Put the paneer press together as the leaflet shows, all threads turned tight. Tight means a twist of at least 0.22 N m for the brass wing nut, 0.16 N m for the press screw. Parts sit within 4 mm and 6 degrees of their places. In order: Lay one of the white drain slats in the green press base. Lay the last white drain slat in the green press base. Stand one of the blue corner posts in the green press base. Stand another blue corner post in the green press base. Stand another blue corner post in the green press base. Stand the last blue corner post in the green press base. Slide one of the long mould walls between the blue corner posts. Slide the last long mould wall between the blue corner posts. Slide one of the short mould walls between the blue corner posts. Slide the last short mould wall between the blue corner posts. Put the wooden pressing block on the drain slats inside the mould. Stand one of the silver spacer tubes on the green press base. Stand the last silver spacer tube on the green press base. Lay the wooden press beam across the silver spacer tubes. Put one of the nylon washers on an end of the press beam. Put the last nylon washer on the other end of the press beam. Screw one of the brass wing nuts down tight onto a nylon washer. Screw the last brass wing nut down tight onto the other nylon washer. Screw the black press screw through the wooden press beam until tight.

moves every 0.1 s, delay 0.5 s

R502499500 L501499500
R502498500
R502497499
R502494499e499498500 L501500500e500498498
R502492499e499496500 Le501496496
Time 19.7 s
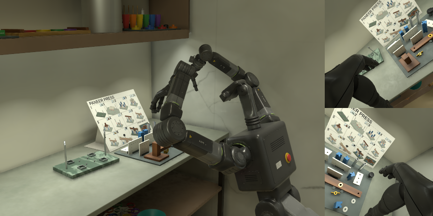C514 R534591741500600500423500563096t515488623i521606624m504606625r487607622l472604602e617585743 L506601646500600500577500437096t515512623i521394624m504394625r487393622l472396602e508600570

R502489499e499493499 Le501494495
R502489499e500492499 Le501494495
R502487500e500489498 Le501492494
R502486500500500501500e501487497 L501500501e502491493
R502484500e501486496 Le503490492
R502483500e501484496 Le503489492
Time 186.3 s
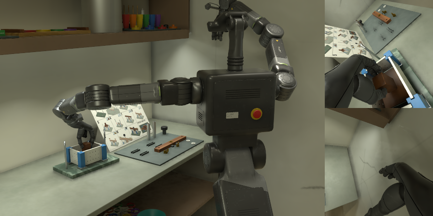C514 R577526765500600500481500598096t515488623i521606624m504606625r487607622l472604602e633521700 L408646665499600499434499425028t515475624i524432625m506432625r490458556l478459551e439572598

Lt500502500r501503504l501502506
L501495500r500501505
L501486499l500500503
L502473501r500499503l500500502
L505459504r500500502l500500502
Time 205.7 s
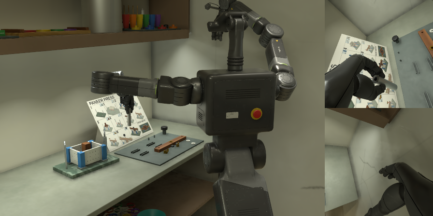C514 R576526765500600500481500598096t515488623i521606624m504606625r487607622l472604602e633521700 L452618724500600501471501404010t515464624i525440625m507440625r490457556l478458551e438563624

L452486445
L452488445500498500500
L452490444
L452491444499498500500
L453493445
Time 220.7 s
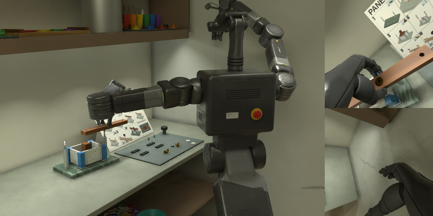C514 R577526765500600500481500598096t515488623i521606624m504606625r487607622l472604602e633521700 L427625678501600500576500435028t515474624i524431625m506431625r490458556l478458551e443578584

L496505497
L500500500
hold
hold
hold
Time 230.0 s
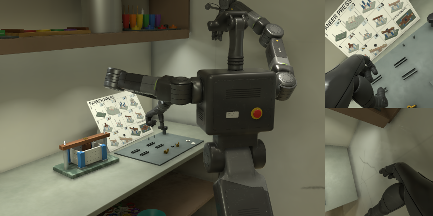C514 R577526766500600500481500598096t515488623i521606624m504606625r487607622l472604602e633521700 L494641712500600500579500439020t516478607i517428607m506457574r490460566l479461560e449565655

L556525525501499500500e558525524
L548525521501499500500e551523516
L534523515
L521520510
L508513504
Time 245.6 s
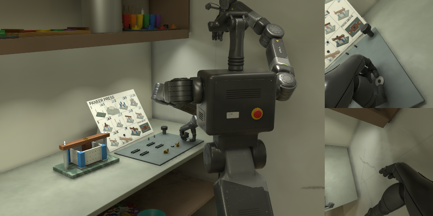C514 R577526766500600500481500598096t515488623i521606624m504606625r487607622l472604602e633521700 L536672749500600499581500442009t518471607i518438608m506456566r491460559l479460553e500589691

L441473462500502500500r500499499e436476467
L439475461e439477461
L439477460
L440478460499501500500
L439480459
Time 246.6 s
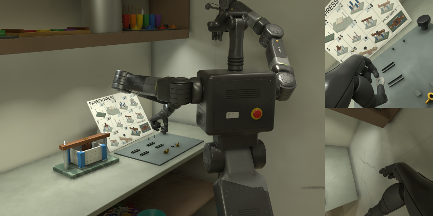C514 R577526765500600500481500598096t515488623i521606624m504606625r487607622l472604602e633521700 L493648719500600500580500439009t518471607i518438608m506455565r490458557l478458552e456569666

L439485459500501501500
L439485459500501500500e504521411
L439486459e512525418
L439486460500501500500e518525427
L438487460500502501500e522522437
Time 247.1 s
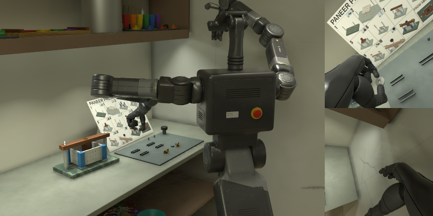C514 R576526765500600500481500598096t515488623i521606624m504606625r487607622l472604602e633520700 L465639698500600500578500438009t518471607i518438608m506455565r490458557l478458552e438567627

L438489459e522515450
L438490459e521512459
L440492460499502500500e517508470
L440492461e514505477
L440495461e509503486
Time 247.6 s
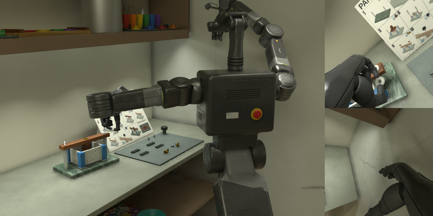C514 R577526765500600500481500598096t515488623i521606624m504606625r487607622l472604602e633521700 L435633677501600500577500436009t518471607i518438608m506455565r490458557l478458552e443577586

L445498464500501501500e506502491
L453502469e503502496
L467507478500501501500e501502499
L479509487
L491507494
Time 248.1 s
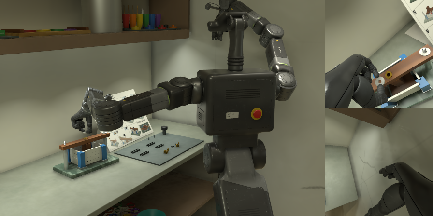C514 R577526765500600500481500598096t515488623i521606624m504606625r487607622l472604602e633521700 L406629656501600500575499434009t518471607i518438608m506455565r490458557l478458552e453583568

hold
hold
L501499501
hold
L500500501501500499500
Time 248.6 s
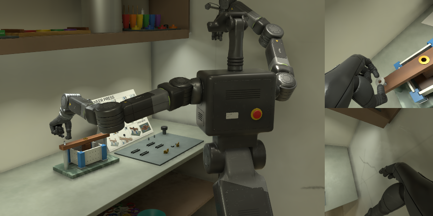C514 R577526765500600500481500598096t515488623i521606624m504606625r487607622l472604602e633521700 L388632643500600500574500433009t518471607i518438608m506455565r490458557l478458552e454584565

L500501501503500497500
L500502501504500497500
L501504501503500498500
L501505501
L501506500
L501506500
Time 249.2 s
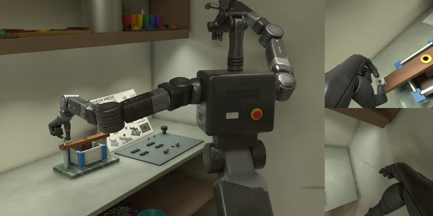C514 R577526765500600500481500598096t515488623i521606624m504606625r487607622l472604602e633521700 L388632643501600501574500433009t518471607i518438608m506455565r490458557l478458552e454584566

L501507500t499498500i501506498
L500499501t500498500
Lt500497499i500503500
Li500503500
Lt500496498
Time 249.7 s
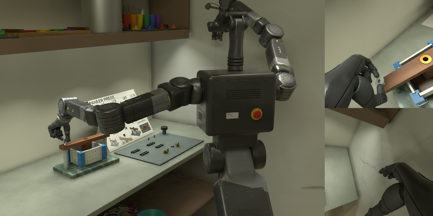C514 R577526765500600500481500598096t515488623i521606624m504606625r487607622l472604602e633521700 L388635644503600505574501433008t518470606i518438608m506455565r490458557l478458552e455585566

hold
hold
hold
L500498503
L500500503
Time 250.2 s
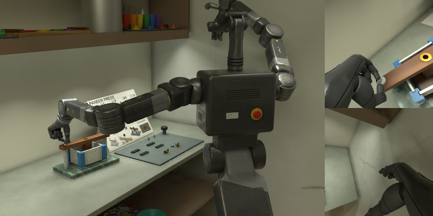C514 R576526765500600500481500598096t515488623i521606624m504606625r487607622l472604602e633521700 L388636643504600504574500433004t517469607i519445606m506455565r490458557l478458552e455585565

L500503503
L500505503
L501499502t501498498
hold
hold
hold
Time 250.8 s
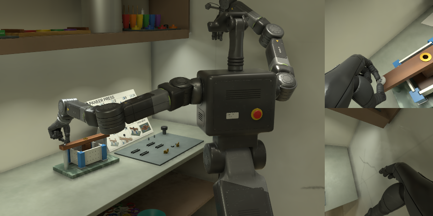C514 R577526765500600500481500598096t515488623i521606624m504606625r487607622l472604602e633521700 L388636643503600505574501433003t517468607i519445607m506455565r490458557l478458552e455585565

Li500502499
hold
hold
L501499504
L501501504
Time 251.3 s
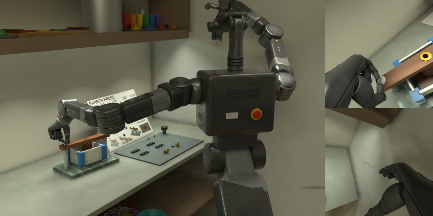C514 R576526765500600500481500598096t515488623i521606624m504606625r487607622l472604602e633521700 L388636643504600504574500433003t517468607i519445607m506455565r490458557l478458552e455585565

L501503503
L500505503
L500507503
hold
L501498502
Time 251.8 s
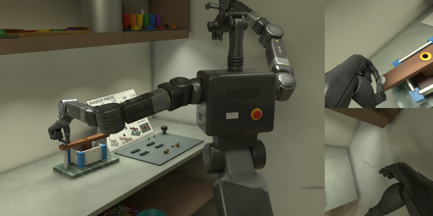C514 R577526765500600500481500598096t515488623i521606624m504606625r487607622l472604602e633521700 L388636643503600504574500433003t517468607i519445607m506455565r490458557l478458552e455585565

hold
hold
L501498503
hold
hold
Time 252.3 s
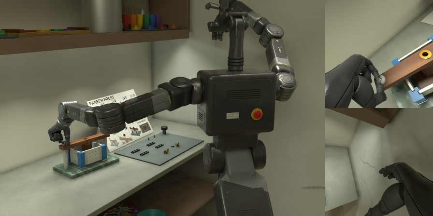C514 R577526765500600500481500598096t515488623i521606624m504606625r487607622l472604602e633521700 L388638643503600505575501433003t518468607i519445606m506455565r490458557l478458552e455585565

L501498504t500498499
L501497504t500499500i500501500
Lt500501500i500499500
Lt500502500i500498500
Lt501503500
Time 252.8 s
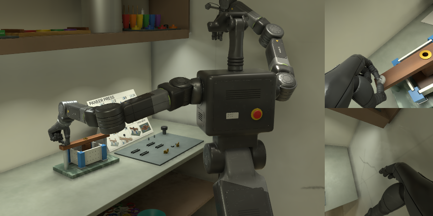C514 R577526765500600500481500598096t515488623i521606624m504606625r487607622l472604602e633521700 L388638643504600505574500433003t518468607i519445607m506455565r490458557l478458552e455585565

Lt500503500i499497500
Lt500505499i499493500m500500501r500500501l500501501
Lt499508499i498487501m500500502r500500503l500502504
Lt499505499m500501507r500501503l500500503
L502499500t500501499m500501507r500503504l500500503
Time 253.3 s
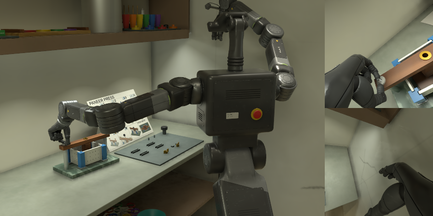C514 R577526765500600500481500598096t515488623i521606624m504606625r487607622l472604602e633521700 L388638643504600505574500433006t517470608i519443607m506455565r490458557l478458552e455585566

Lr500502504l500500503
L502499500t500499500m500500503l500500502
Lr500500502
Lr500499503l501501502
hold
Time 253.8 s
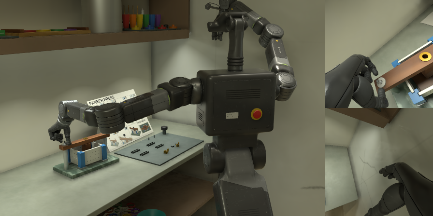C514 R577526765500600500481500598096t515488623i521606624m504606625r487607622l472604602e633521700 L388638644503600505574501433020t517478607i517430608m506456570r490459560l478459555e454585566

L501495501
L501490501
L502486501
L502485500
L501488500
hold
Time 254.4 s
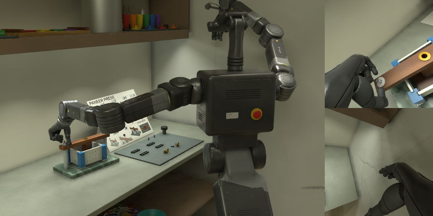C514 R577526765500600500481500598096t515488623i521606624m504606625r487607622l472604602e633521700 L388638644503600505574501433019t517477607i517430608m506456574r490460566l479460559e455585565

hold
hold
hold
hold
Lt500500501i500498502m500500501
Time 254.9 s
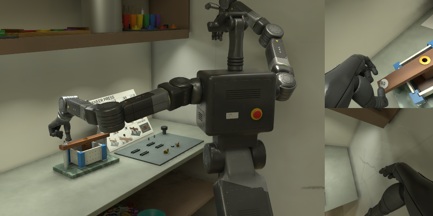C514 R577526765500600500481500598096t515488623i521606624m504606625r487607622l472604602e633521700 L388632644503600505574501433019t517477607i517429608m506456574r490460566l479461559e455584565

Lt501505508i500491510m499499512
Lt502517516i501479516m499490532
Lt499527515i505472513m499461546
Lt500528508i505479506m501441536
L501498500t499518501i503488500m501457518
Lt498508499i503496499m501475502
Lt498503499m500490499
Lm500493499
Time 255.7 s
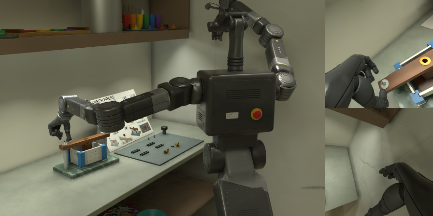C514 R577526765500600500481500598096t515488623i521606624m504606625r487607622l472604602e633521700 L388632644503600505574501433032t518484616i516418619m505456589r490460566l479461559e455583565

L503494502t499495501i501504500m500506499
L506485505t499489501i501509500m500512500
L514478513t500485501i500508499m500512500
L526476525t500487500i500505498m500512500e495497507
L539481536499499500500t500488500i500507499m500512500e493497510
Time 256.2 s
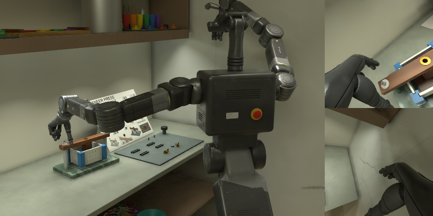C514 R577526765500600500481500598096t515488623i521606624m504606625r487607622l472604602e633521700 L388632644503600505574501433096t516512623i523397625m506397626r490460566l479461559e455583565

L548487544499498500500t500487500i500511500m500512500e489495517
L555495548499498500500t500487500i500513500m500512500e487492520
L558500549499498501500t500489500i500512500m500512500e484490528
L560504546499498501500t500491500i500512500m500512500e483489532
L562507543499498500500t500492500i500510500m500505500e483489538
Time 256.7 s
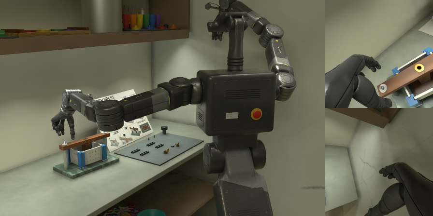C514 R577526765500600500481500598096t515488623i521606624m504606625r487607622l472604602e633521700 L393626648503600505574501433073t515497624i523408625m506409625r490460566l479461559e454582566

L564510539500498500500t500498500i500505500m500504500e484489542
L565511536500498500500t500497500i500503500e485487547
L568515531500498500500r500500499
L569516527500497500500t501493499i500504499m500504499r500500497l500500498
L570518522499497500500t500499500i500501500m500501500r499500500l500501500
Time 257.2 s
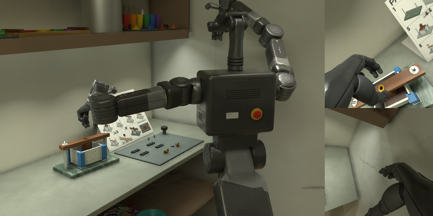C514 R577526765500600500481500598096t515488623i521606624m504606625r487607622l472604602e633521700 L417623672502600503577500436037t515479624i524426625m506429625r490460566l479461559e447578576

L571520519499498500500i500499500m500499500r500500501l500500501e499490574
L570522515499498501500e507491580
L569524512i500499500e515495581
L569527509500498500500
L568531507500498500500
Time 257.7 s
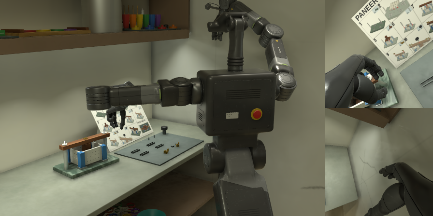C514 R577526765500600500481500598096t515488623i521606624m504606625r487607622l472604602e633521700 L448630690501600502579500438025t515473624i524433625m506433625r490460565l479461559e439572600

L561533505500498500500
L551534503e535524554
L537532502500499500500e529522538
L522528500e520517523
L510519499
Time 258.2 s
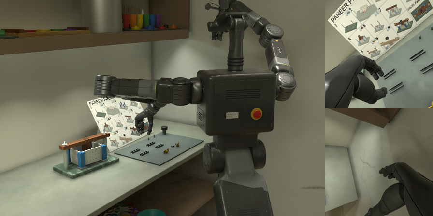C514 R577526766500600500481500598096t515488623i521606624m504606625r487607622l472604602e633521700 L481642699500600501581500441026t515474624i524433625m506433625r490460566l479461560e441570639

L503509499
hold
hold
hold
hold
